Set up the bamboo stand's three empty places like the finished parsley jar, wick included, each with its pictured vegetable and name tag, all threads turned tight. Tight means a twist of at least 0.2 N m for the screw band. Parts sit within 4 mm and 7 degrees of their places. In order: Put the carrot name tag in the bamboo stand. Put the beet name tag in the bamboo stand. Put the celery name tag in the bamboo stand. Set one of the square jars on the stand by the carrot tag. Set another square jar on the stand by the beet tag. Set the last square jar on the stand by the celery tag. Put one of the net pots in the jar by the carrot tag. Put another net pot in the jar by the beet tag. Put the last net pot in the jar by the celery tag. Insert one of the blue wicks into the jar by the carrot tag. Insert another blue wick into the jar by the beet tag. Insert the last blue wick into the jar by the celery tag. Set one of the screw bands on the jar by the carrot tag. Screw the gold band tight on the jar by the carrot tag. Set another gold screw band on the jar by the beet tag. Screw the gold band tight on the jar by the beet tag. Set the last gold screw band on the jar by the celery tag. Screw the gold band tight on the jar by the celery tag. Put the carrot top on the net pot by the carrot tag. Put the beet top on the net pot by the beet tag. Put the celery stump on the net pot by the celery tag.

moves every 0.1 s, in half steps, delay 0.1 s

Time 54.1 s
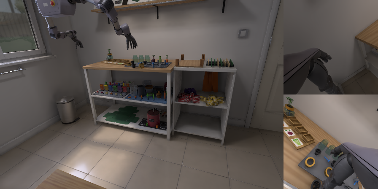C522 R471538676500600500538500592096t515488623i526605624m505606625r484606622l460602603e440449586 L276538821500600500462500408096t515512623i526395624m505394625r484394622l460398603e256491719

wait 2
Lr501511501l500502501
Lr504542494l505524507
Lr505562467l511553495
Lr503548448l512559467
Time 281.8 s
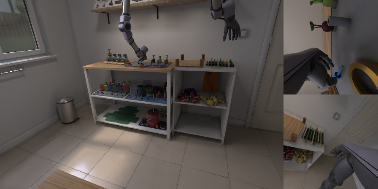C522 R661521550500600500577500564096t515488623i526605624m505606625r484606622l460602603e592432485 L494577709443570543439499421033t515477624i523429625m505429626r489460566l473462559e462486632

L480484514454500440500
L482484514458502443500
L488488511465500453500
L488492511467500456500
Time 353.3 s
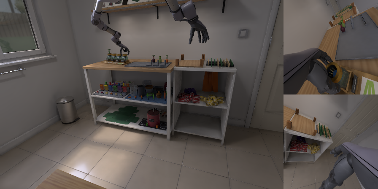C522 R597521532500600500584500554096t515488623i526605624m505606625r484606622l460602603e521432476 L446561744499600499406499466066t515494625i524413625m505412626r489460566l473462559e386464685

L500498500504432498500
L502500499502434499500
L504500498502434499500
L502500499502432499500
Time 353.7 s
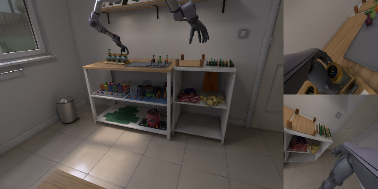C522 R597521532500600500584500554096t515488623i526605624m505606625r484606622l460602603e521432476 L446561744500600499432499426066t515494625i524413625m505412626r489460566l473462559e386470673

L502500499502430499500
L502502499502424499500
L500502500502406499500
L500500500500390500500
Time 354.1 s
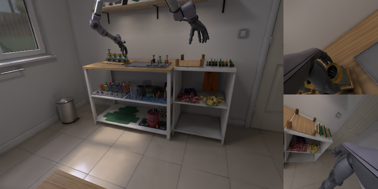C522 R597521532500600500584500554096t515488623i526605624m505606625r484606622l460602603e521432476 L446561744500600500482500402066t515494625i524413625m505412626r489460566l473462559e392476666

L500498500501380502500
L502500499501378502500
L501502497501380502500
L501500497499378503500t500498500i500502500m500502500
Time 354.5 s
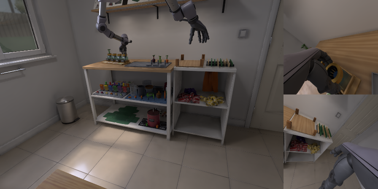C522 R597521532500600500584500554096t515488623i526605624m505606625r484606622l460602603e521432476 L446561744501600501554500416066t515494625i524413625m505412626r489460566l473462559e405483664

L501500497498378501500t500496500i500505500m500505500
L504500498498378501500t500496500
L504500498496380502500t500496500i500505500m500505500
L504500498496392502500t500501500i500505500m500505500
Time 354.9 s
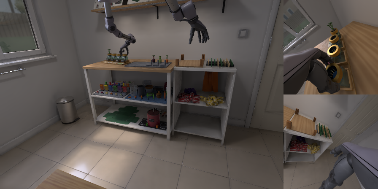C522 R597521532500600500584500554096t515488623i526605624m505606625r484606622l460602603e521432476 L446561744500600501600500497057t515490625i524418625m505418626r489460566l473462559e431483678

L501498497498432501500i500505500m500506500
Li500499500m500502500
L500502496497494499500t501491500i500502500m500503499r500500499l500500499
Lt501483499i500506499m500506498r500500497l500500497
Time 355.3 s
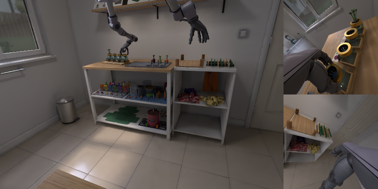C522 R597521532500600500584500554096t515488623i526605624m505606625r484606622l460602603e521432476 L446561743499600501596500526056t515492625i523420625m505421626r489460566l473462559e436480683

Lt501478497i499510498m500509497
L498500501500512500500i499510499r500500497l500500498
L498500501500554500500t501479497i499512499m500511498r500500497l500500498
L498500501500596500500r500500497l500500498
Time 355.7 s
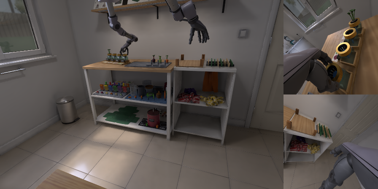C522 R598521532500600500584500554096t515488623i526605624m505606625r484606622l460602603e521432476 L446561744500600500599500512052t515488624i523421625m505422625r489460562l473462556e434481681

L497502499500616500500r500500497l500500498
L498500501500622500500
L499500503502622499500t502479497m500511497r500499497l500499498
L501500502502622499500
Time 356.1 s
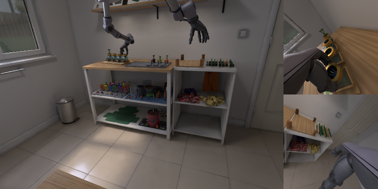C522 R597521532500600500584500554096t515488623i526605624m505606625r484606622l460602603e521432476 L446561744499600500582500443051t515488624i523421626m505422625r489460559l473462554e421485670

L500500500502622499500
L501500502501622497500r500499499l500499498
L501500502499622498500
L500500500499618498500
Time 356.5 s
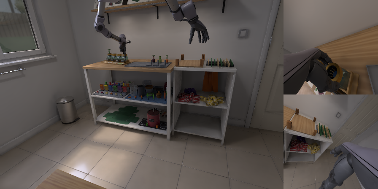C522 R597521532500600500584500554096t515488623i526605624m505606625r484606622l460602603e521432476 L446561744499600500499500400051t515489624i523421626m505423625r488458557l472461551e396479664

L500500500501602497500
L500500500501584497500
L502500499499572498500
L500500500499570498500
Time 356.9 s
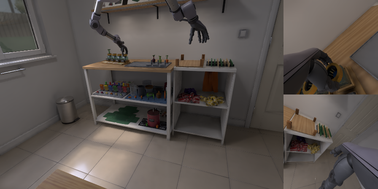C522 R597521532500600500584500554096t515488623i526605624m505606625r484606622l460602603e521432476 L446561744500600501445500417051t515488624i523421626m505423625r488458557l472461551e388473669

L500500500500568500500
L499500498500566500500
L499500498498566501500
L499502498498568501500
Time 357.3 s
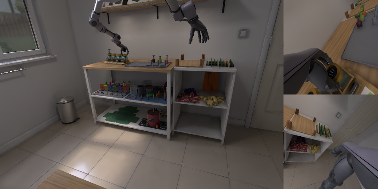C522 R597521532500600500584500554096t515488623i526605624m505606625r484606622l460602603e521432476 L446561744500600501412501452051t515488624i523421626m505423625r488458557l472461551e385467679

L499502498498572501500
L499500498498574501500
L499500498498588501500
L500500500498604501500
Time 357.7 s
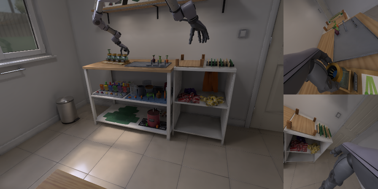C522 R597521532500600500584500554096t515488623i526605624m505606625r484606622l460602603e521432476 L446562744500600501400500501051t515488624i523421626m505422625r488458557l472461551e390463690

L500500500498602501500t500479497r500499499l500499500
L499500498498580501500
L499500498498566501500
L497500499499560503500t496479497m500510498
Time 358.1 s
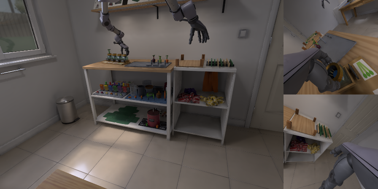C522 R597521532500600500584500554096t515488623i526605624m505606625r484606622l460602603e521432476 L447562744501600500424501565051t518489625i523421626m505423625r488457556l472460551e413467700

L499500498499544503500
L496500496
hold
hold
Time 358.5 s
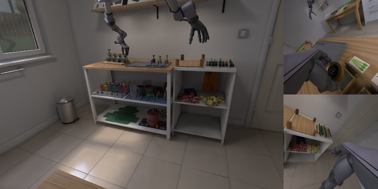C522 R598521532500600500584500554096t515488623i526605624m505606625r484606622l460602603e521432476 L447561744501600500437500578050t516488624i523421626m505425625r488457556l472460551e420467702

Lt498481497i499511498m500506498
Lt499492499i500505499m500503499
Lt500501500i500500501m500500501
Li500499500m500499500
hold
L497502499500502500500t500501500i500499499m500500499
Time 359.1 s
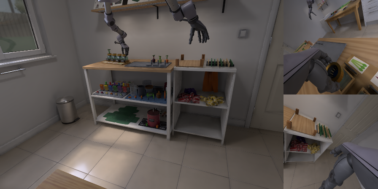C522 R597521532500600500584500554096t515488623i526605624m505606625r484606622l460602603e521432476 L447561744500600500437500578054t516490624i524419626m505422626r488457556l472460551e420467702

Li500498500m500499500
L500500500t500505500i500495500m500494500r500501502l500501501
Lt500503500m500491500r500501505l500501504
Lt500501500i500498500m500492500r500503506l501502505
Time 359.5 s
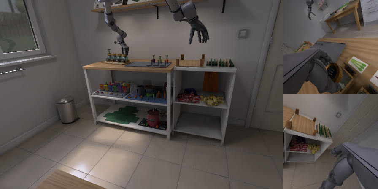C522 R597521532500600500584500554096t515488623i526605624m505606625r484606622l460602603e521432476 L446562744500600500438500578061t516493624i524415626m505418625r488458557l472460552e421467702

Lt500499500m500497500r500502506l500502506
Lm500501500r500501505
Lt499499500l500500503
Lr500500502
